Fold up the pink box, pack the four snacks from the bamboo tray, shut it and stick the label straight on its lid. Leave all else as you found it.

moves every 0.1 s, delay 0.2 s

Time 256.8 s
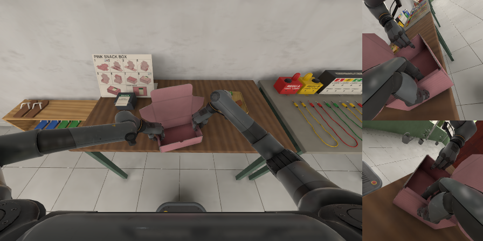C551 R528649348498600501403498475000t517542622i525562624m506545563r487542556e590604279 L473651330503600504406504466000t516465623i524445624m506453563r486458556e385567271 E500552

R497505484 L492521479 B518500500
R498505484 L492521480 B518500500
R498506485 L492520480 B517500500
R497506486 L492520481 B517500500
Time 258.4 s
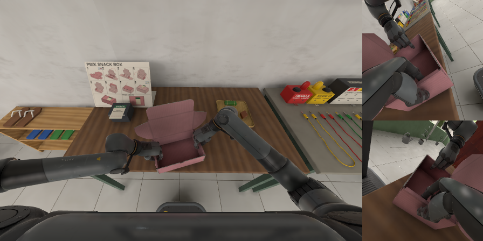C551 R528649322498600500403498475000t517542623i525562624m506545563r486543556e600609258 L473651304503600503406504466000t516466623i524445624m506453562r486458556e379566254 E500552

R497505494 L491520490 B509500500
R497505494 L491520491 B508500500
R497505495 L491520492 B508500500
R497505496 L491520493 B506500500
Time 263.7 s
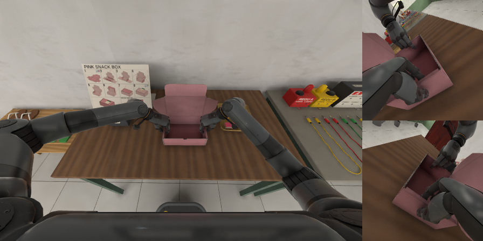C551 R538650345498600502400498504000t517541623i525561624m506545562r486543556e598607266 L480650344504600501400504493000t515462623i524442625m506455563r486458556e398571285 E500552

hold
L500496501t502492497i499513494
R501516500 L499491501t501497499i500504498
L499488502t500501500i500499500
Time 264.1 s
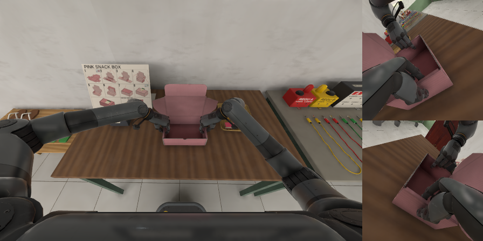C551 R538650345498600502400498504000t517540623i525560624m506545561r486543556e598607266 L480649344504600501400504493000t515463623i524442625m506455563r486458556e397570285 E500552

R500516500 L499486503i500499500
L499481503t500503500i500500499
R500517500 L499477503t500503500i500499500
L498473502500495499500t500507500i500495500m500500502r500501502
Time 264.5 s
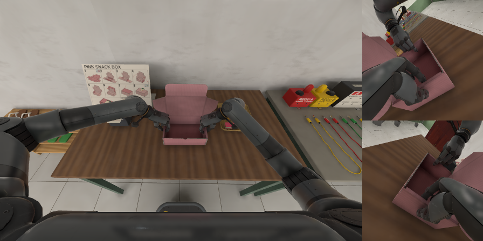C551 R538650346498600502400498504000t516540623i525560624m506545561r486543556e599607266 L480642344504600501400504494000t515464623i525439625m506455563r486458556e396567284 E500552

L496471502500489498500t501512500i501489500m500501506r500501505
L493476501500485498500t501511500i501491500m500500506r500500506e485481485
L492482500500483498500m500500506r500501506e485481483
L492484499500482497500m500500506r500501505e485482481
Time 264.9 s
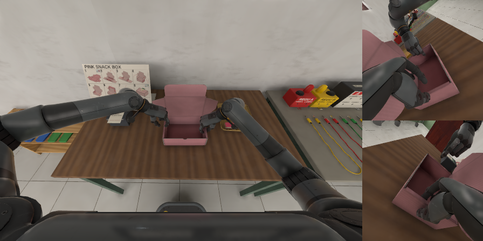C551 R538650346498600503400498504000t516540623i525560623m506545560r486543556e598607267 L478632343506600502402506483013t516473623i525432625m506456567r487459560e392563281 E500552

L492485499501481497500r500501504
L491485500501481497500m500500503
R501518500 L491485499500482497500
L492484500500482497500
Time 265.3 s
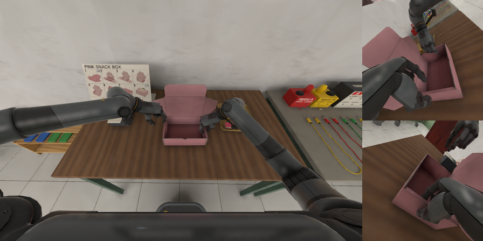C551 R538650346498600503400498504000t516539623i525560623m506545560r486543556e598607267 L475624342509599506410510457019t516478623i526429625m506456574r487460566e386555274 E500552

L492483502501483497500
L490480509502491496500
L489479515502501495500
L492485520501510496500
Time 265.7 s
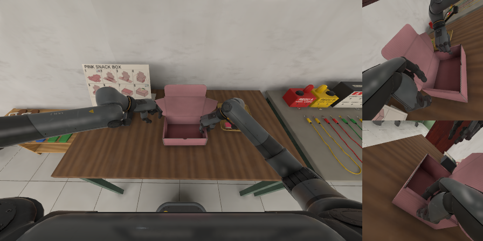C551 R538650346498600503400498504000t516539623i525560623m506545560r486543556e598607267 L471616341511599510424515437019t516478623i526429625m506456575r487460566e382552265 E500552

L496493520501516498500
L499496519501519498500
L499496518501519498500
L499496517502519498500
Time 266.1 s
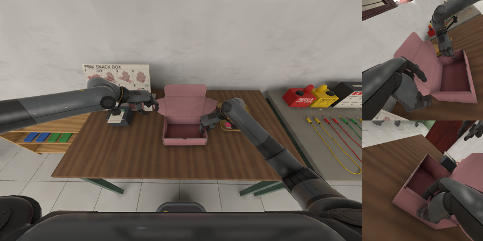C551 R538650346498600503400498504000t516539623i525560623m506545560r486543556e598607267 L468609348519598510414521454019t516478623i526429625m506456575r487460566e383548267 E500552

L499497517502519498500
L500497518501519498500
L500497518501519499500
L499497518502520499500
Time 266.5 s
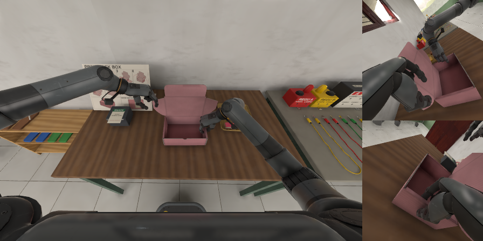C551 R538650346498600503400498504000t516539623i525560623m506545560r486543556e598607267 L467607354524597507405525480019t516478623i526429625m506456575r487460566e387554275 E500552

L499497518502519499500
L499497518501519498500
L499497518501519499500
L499497519501519499500e528502526
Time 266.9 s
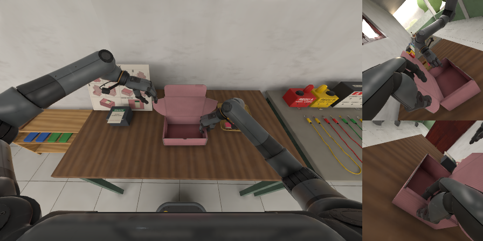C551 R538650346498600503400498504000t516539623i525559623m506545560r486543556e598607267 L467605359527596503404527505019t516478623i526429625m506456575r487460566e393559283 E500552

L499497519502518499500e530497527
L499497519502518499500
L499498517501518499500
L500499512500511500500
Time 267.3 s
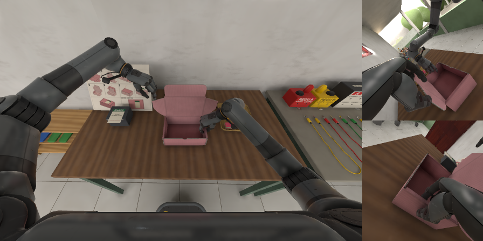C551 R538650346498600503400498504000t516539623i525559623m506545560r486543556e598607267 L466602366530595497411529536019t516478623i526429625m506456575r487460566e408560297 E500552

L500501507
hold
L499503504500500500500
hold
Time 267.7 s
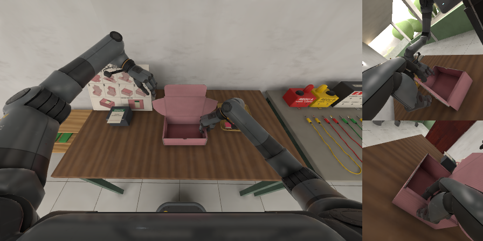C551 R538650346498600503400498504000t517539623i525560623m506545560r486543556e598607267 L466601368530595495415529544019t516478623i526429625m506456575r487460566e415559301 E500552

hold
L501502503
hold
L503506501502498500500
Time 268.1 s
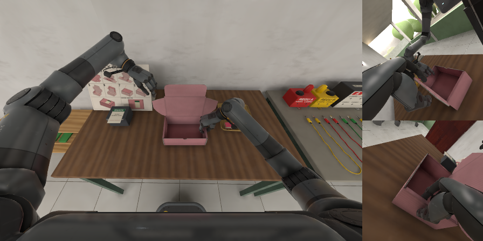C551 R538650346498600503400498504000t516539623i525559623m506545560r486543556e598607267 L466601368530595495416529545019t516478623i526429625m506456575r487460566e415559301 E500552

L510513496506496500500
L513520494507496501500
L511523497505497500500
L509524502
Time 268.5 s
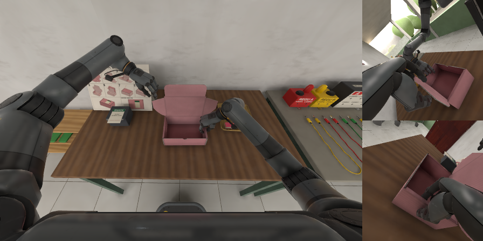C551 R538650346498600503400498504000t516539623i525559623m506545560r486543556e598607267 L468604367530595501414526543019t516478623i526429625m506456575r487460566e411561298 E500552

L507524504500499500500
L506522503499495500500
L505523500497489499500t502500501e488506489
L505522499495484498500t504500502
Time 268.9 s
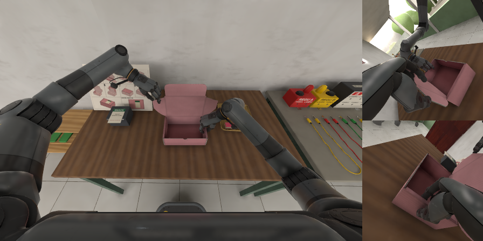C551 R538650346498600503400498504000t516539623i525559623m506545560r486543556e599607267 L471610367529595507412524541020t514479622i526429625m506456575r487460566e408564297 E500552

R501519500 L505522499494482497500t506500502
L505522498493482496500t507501502
L504523498493482496500t508502503
L504523497494482496500t509503503
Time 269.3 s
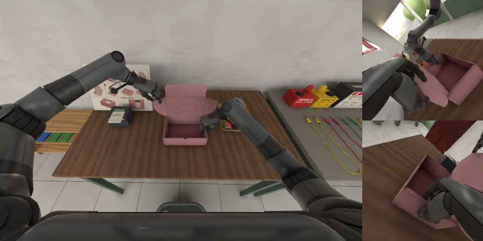C551 R539650347498600503400498505000t516539623i525559623m506545560r486543556e599607268 L471610367528595513405526515018t512476622i526429625m506456575r487460566e399564289 E500552

L505523496495482496500t509504503
R500519500 L506517498497481495500t507504502e484496481
L502503497500480496500e484486482
L502502495500480497500t503500500
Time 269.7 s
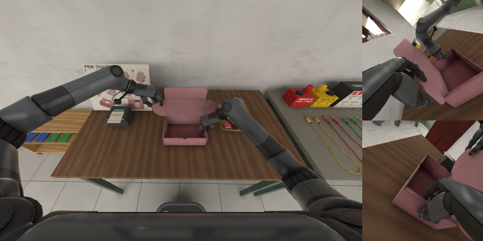C551 R538650346498600503400498504000t516539624i525559623m506545560r486543556e599607266 L472615363528595517405530488022t520480625i526429625m506456575r487460566e392562280 E500552

R501518500 L502503496501480497500t501499499
L502503498501483497500
L502503499501486497500t500500499
L502502500501489497500
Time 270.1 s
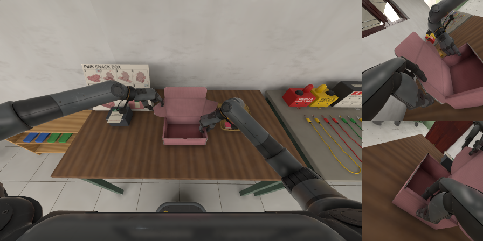C551 R538650346498600503400498504000t516539624i525559623m506545560r486543556e598607267 L472616360526593526414534463021t520479624i526428625m506456575r487460566e386555274 E500552

L504502499501490497500t500500499
L505503498501488497500t500499500i500502500
L506503497502486497500
R501518500 L505503499502484497500t500497500i500502500
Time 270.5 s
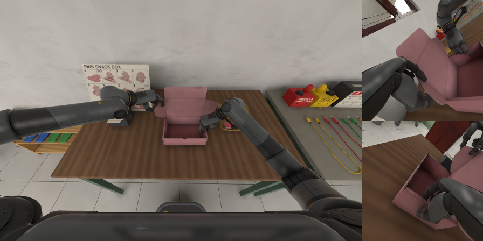C551 R538650346498600503400498504000t516539624i525559623m506545560r486543556e598607267 L474616359525592531422538450021t518480624i526429625m506456575r487460566e384558270 E500552

L506503500503483497500t500492499i499506499m500500498r500500498
L506503501504481497500t500491499m500500497r500500497
L506503500504480497500t501494499i500503499m500500497r500500497
L506503501503480497500t501498500i500500499m500500497r500500497
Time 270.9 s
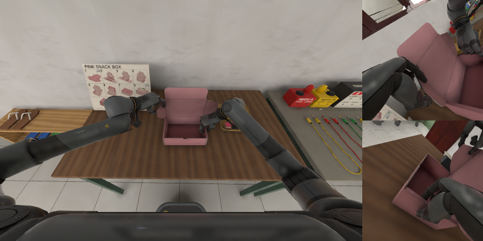C551 R538650346498600503400498504000t516539624i525559623m506545560r486543556e599607267 L476616357521590539435543437017t516477624i525432625m506456574r487460565e385575263 E500552

L507503501503480498500t501500500i500499500m500500497
L507503502503480499500t501501500i500498501
L507503502504480499500t501501500m500501500
L508504502503480499500t501501500m500500502r500500501
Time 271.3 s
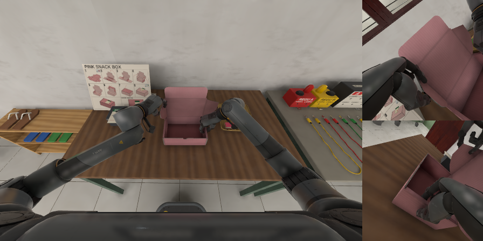C551 R538650346498600503400498504000t516539624i525559623m506545560r486543556e598607267 L479616356510586550459549423015t515476623i525432624m506456569r487460562e397601255 E500552

L509504502503480499500i500499500r500500502
L509504503502480499500m500500502
L509504504501480499500t502501500i500499500r500500502
L508504506501480500500t502502500i500498500m500500504r500500503
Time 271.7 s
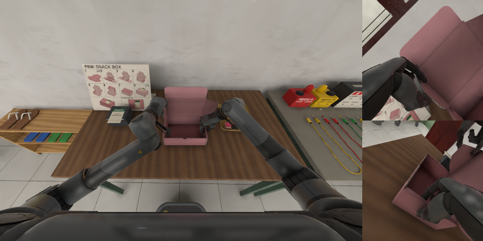C551 R538650346498600503400498504000t516539624i525559623m506545560r486543556e598607267 L481616355499583555480554418017t515477623i526431625m506456571r487460563e408611254 E500552

L509504506501480500500m500500503e535511512
L507504505500484500500t502502501r500500502
L504503504499491500500
hold
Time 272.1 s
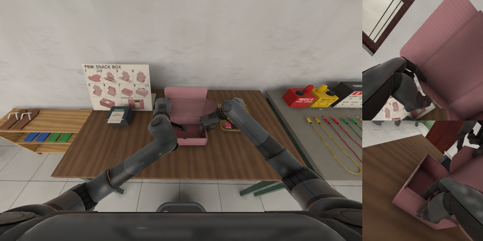C551 R538650346498600503400498504000t516539624i525559623m506545560r486543556e598607267 L484616355484582555506556418020t516478623i526429625m506456575r487460566e425619257 E500552

hold
hold
hold
L501503504
L501504505
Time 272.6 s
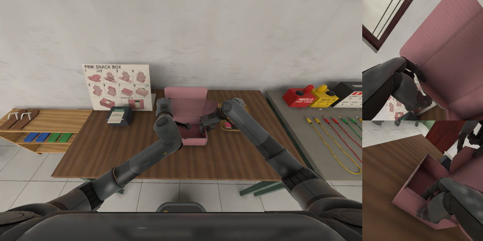C551 R538650346498600503400498504000t516539624i525559623m506545560r486543556e598607267 L484616355482582554508556417020t517479624i526429625m506456575r487460567e427619258 E500552

L501505507t501500499
L501505507
hold
hold
L501502504500499500500t501499500
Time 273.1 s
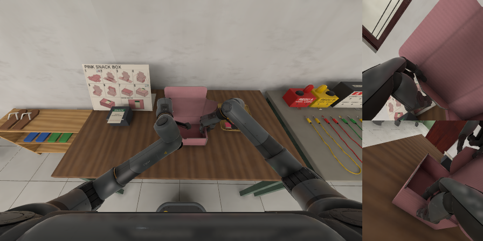C551 R538650346498600503400498504000t516539624i525559623m506545560r486543556e598607267 L485617356482582554508556417020t517479623i526429625m506456575r487460567e427619258 E500552

L504501504500492500500
L507501503500485500500
L510501504500482500500t502499501
L509501505500484499500e526498517
